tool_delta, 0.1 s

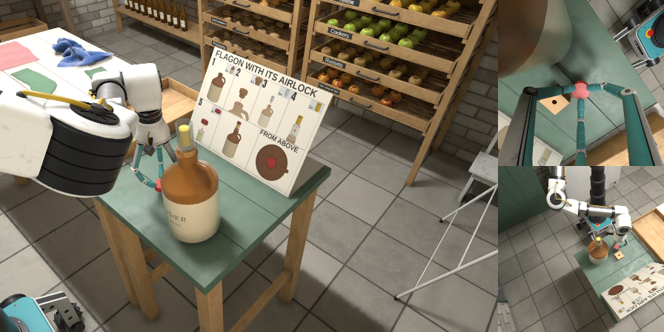R -216 670 699, 0 100 0, -92 0 38, 27, tips 0 -19 198, 17 10 198, -18 10 198. Base. Camera 716, 2 66 75, 100 -3 0

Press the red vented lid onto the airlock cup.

R498507431500500500485t500515496i481489493m520489493 B500500500
